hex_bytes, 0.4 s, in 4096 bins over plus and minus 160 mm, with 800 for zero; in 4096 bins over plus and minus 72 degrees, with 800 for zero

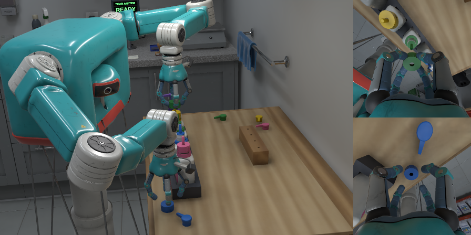R -57 667 1065, 1 100 -1, -99 1 -11, 54, tips 0 -34 123, 33 0 123, 0 34 123, -34 0 123. L -29 494 1323, 0 100 0, 99 0 13, 29, tips 0 21 122, 22 0 122, 0 -22 122, -21 0 122. Base. Camera 730, -2 38 92, 100 5 0

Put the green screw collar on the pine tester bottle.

80080080080080080093180080080080080080080080080080080080081E80A855800800800E23800800800800800800800800800800800800800800800
